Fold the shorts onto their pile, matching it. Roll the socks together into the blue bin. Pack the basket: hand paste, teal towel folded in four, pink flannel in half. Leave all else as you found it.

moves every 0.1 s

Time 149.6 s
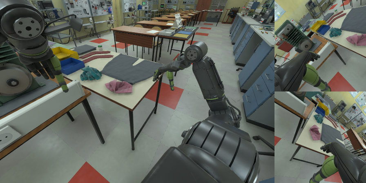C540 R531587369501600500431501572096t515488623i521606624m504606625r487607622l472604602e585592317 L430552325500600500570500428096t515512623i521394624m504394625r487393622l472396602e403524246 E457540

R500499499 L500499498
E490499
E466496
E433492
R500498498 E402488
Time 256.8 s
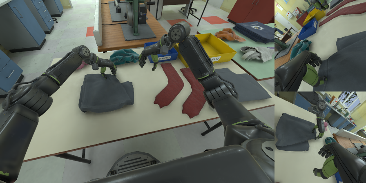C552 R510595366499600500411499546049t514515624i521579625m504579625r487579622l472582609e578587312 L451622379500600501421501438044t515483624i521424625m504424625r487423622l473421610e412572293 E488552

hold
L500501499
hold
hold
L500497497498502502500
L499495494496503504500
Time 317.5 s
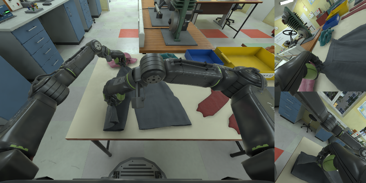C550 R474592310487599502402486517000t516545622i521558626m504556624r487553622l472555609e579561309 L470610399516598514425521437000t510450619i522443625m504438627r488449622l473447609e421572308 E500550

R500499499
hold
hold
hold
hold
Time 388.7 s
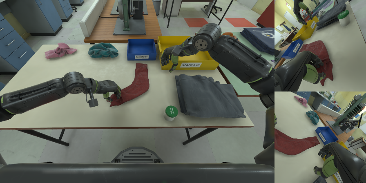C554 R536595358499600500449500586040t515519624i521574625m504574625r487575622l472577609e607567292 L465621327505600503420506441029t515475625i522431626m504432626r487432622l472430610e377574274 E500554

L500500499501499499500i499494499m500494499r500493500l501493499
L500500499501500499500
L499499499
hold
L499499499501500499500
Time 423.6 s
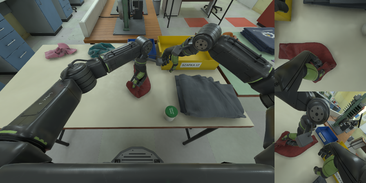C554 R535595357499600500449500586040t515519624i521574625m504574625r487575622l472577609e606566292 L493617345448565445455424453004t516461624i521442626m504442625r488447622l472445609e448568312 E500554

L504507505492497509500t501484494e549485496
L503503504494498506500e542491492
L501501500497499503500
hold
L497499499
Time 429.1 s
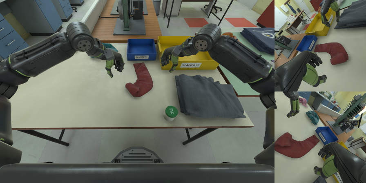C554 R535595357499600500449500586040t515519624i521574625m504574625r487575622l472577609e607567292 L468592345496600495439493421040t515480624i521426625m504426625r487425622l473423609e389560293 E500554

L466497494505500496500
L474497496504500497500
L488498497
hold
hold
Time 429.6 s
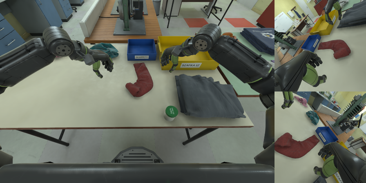C554 R536595358499600500449500586040t515519624i521574625m504574625r487575622l472577609e607567292 L457591344500600501439501421040t515480624i521426625m504426625r487425622l473423609e380561284 E500554

hold
hold
L500499499
L501499499
hold
hold
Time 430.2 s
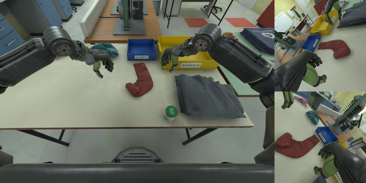C554 R535595357499600500449500586040t515519624i521574625m504574625r487575622l472577609e607567292 L458591344500600500439500421040t515480624i521426625m504426625r487425622l473423609e381561284 E500554

hold
R494500497501505500500t500488500i500511500m500512500r500512500l500511500 L486499501500499500500
R487501495502511500500t500486500i500514500m500514500r500514500l501511500 L472498503500498500500
R482502493502514500500 L464497504e485494480
R482502493502515501500 L464497504500498500500e486493481
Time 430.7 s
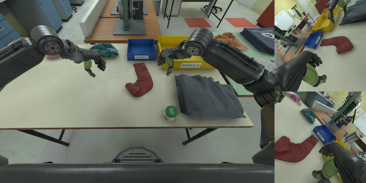C554 R530596356499600502464498593066t515507624i521588625m504588625r487588622l473588609e604568294 L446591346500600500441500419040t515480624i521426625m504426625r487425622l473423609e376559278 E500554

R482502494502515501500l500501500 L465497504500498500500
R482503494503515500500l500502500 L467498504500498500500
R481503494503516500500l500502499 L470497504500498500500
R480504493503517501500 L472498503500497500500
R480504493502518500500 L478498502
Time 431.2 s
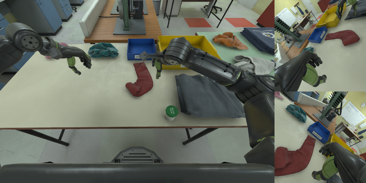C554 R520597353500600508493492599068t515505624i521588625m504588625r487589622l474587610e594571301 L429589348501600500444501417040t515480624i521426625m504426625r487425622l473423609e371557269 E500554

R479504493502518500500l499503499 L484499501500499500500
R476504494502518500500 L487499501500499501500
R474504494502519499500 L489499501500499501500
R472505493502519499500e455498516 L490499500500499500500
R472505492502519499500e457489515 L490499500500499500500
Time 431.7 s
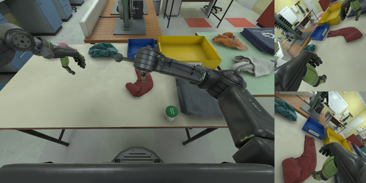C554 R506601350504599511528488595068t515505624i521588625m504588625r487589622l473588609e573574310 L422590348501600500446500416040t515480624i521426625m504426625r487425622l473423609e370557266 E500554

R473505493502518499500e459482514 L491498500
R474506494501518499500e458469514 L493499500500499500500
R476506495501519500500e461463511 L495498500
R480506495502519500500e461465507 L496498500500499500500
R484508495501518500500e464476502 L497499500
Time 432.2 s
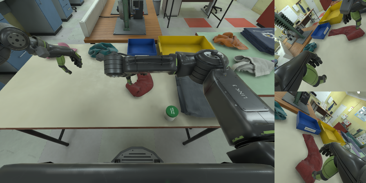C554 R493604347510599512558484580068t515505624i521588625m504588625r487589622l473588609e552557316 L419589349501600500447500415040t515480624i521426625m504426625r487425622l473423609e370556265 E500554

R488509497501517499500e468485499 L498499499500499501500
R493510498502514500500e475492498
R498516498501510500500e483503498
R500519499500505500500e491509498
R501527499e495516498 L501499499
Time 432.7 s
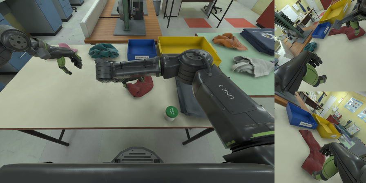C554 R490614346513599511572483567068t515505624i521588625m504588625r487589622l473588609e540557315 L418591349500600500448500415040t515480624i521426625m504426625r487425622l473423609e369557264 E500554

R501528499e498525497
R501528499
R500517499
hold
hold
hold
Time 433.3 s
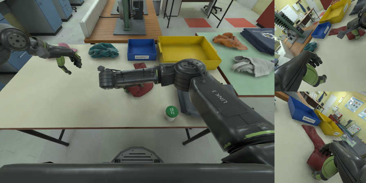C554 R490623346513598512572483567068t515505624i521588625m504588625r487589622l473588609e540565314 L418590349500600500448500415040t515480624i521426625m504426625r487425622l473423609e369556264 E500554

hold
hold
hold
L502499499
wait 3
L501498499
R502501499500501500500
R502502499
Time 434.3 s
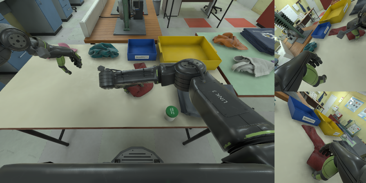C554 R490624346513599511573483567068t515505624i521588625m504588625r487589622l473588609e540565314 L419590349500600500448500415040t515480624i521426625m504426625r487425622l473423609e370556264 E500554

R501502499
R501501500
R501501499501500500500
R501499499500500500500
R501499499500500500500
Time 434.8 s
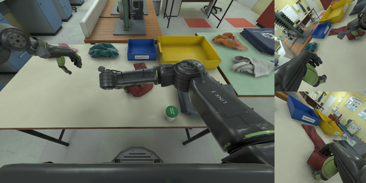C554 R490624346513599511573483566068t515505624i521588625m504588625r487589622l473588609e540565314 L419590349500600500448500415040t515480624i521426625m504426625r487425622l473423609e369556265 E500554

hold
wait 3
Rt500502500i500499500r500498500l499500500
R501499499501500500500t500507500i500497500m500498500r500495500l499498500
R500500499t500512500i500494500m500497500l499498500
R500500499501500499500t500512500i500493500m500496500r500495500l500498499e497507498
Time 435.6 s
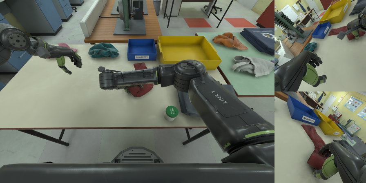C554 R490624347513598513573482566057t515513624i521584625m504586625r487584622l473583611e540566313 L419590349500600500448500415040t515480624i521426625m504426625r487425622l473423609e369556265 E500554

R500499499501500498500t501516499i500491500m500494500r500495500l500498498
Rt501511499i500492500m500493500r500494500l499497498
R501499499502500499500t501512498i500491499m500492499r500493500l499495498
R501499498502500498500t500506499m500493499r500492500l499494499
R501499498502500498500t499492501i500501500m500497500r500498500l500499500
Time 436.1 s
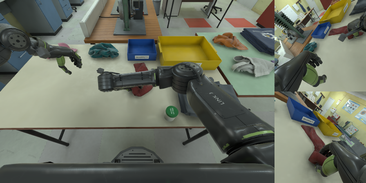C554 R490625346516597515572478566030t516529623i521572624m504576625r487575622l472576609e538567313 L419590349500600500448500415040t515480624i521426625m504426625r487425622l473423609e369556264 E500554

R500499499502500498500t499491502i500501501m500497501r500498500l500499500
Rt499498501i500500501m500501501r500496500l500497500
R500499499502500499500t500509499i500495500m500499500
R501500498502500498500t501515497i500492499m500498499l500496500e494495500
R500500498502500497500t501517496i499491498m500495499r500497500l500497500e493492500
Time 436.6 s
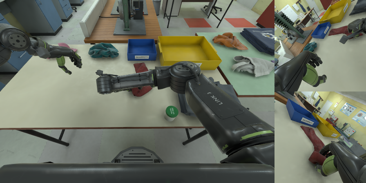C554 R490625346520596518571473565024t516532623i521569625m504574625r487570622l472572609e536567313 L418590349500600500448500415040t515480624i521426625m504426625r487425622l473423609e369556264 E500554

R500498499502500498500t501513497i499492499m500495499r500497500l500497500e493494500
R500499499502500498500i500494499m500495499r500497500l500497500e494497499
R501499498502500498500t500505499i500495499m500496499r500496500l500496500e493497499
R500499498502500498500t500505499i500496499m500496500l500496500e493496499
R500499499503500497500i500496499m500497500r500497500e492498498
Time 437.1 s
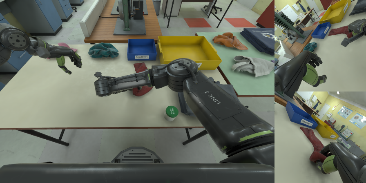C554 R490624346524595522570468564008t516541621i521563624m504567624r487565622l472567609e533564312 L419590349500600500448500415040t515480624i521426625m504426625r487425622l473423609e370556265 E500554

R500500499503500497500t500505498i500495499r500497500l500498500
R500500498502500498500t501505499m500497500r500497500l500498500e492496499
R501500498502500498500i500494499l500498500e492495499
R501499499t501506499r500498500l500498500
Rt500507498i500493499m500498500r500498500l500498500
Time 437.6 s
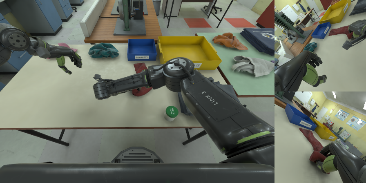C554 R490625346527593526569463562006t516542622i521562625m504565624r487562622l472564609e530563312 L419590349500600500448500415040t515480624i521426625m504426625r487425622l473423609e370556265 E500554

R501500499500500500500m500497499r500497500l500497500
Rt500508497i499492498
Rm500497499
Rr500498500l500499500
hold
Ri500492498
Rt501509497
hold
Ri500491497m500497499l501499500
Rr500498500
hold
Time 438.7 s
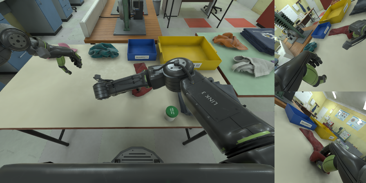C554 R490625346527593526569463562005t516542622i521561625m504562624r487558622l473560609e530563312 L419590349500600500448500415040t515480624i521426625m504426625r487425622l473423609e370556265 E500554

Rl500499500
Rt500510496
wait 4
R501495499497499503500e507500502
R502492500493498507500e517502504
R503490501491498509500e523505504
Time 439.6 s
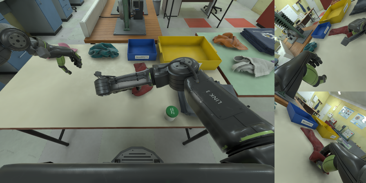C554 R490623346521596519570472566005t516542622i521561625m504562624r487558622l473559609e534563313 L419590349500600500448500415040t515480624i521426625m504426625r487425622l473423609e370557265 E500554

R503490501491497510500e522502504
R503491501490497510500e521497504
R503491501490497510500e518493504
R503492501490497511500e519489504
R503493501489497511500e519488503
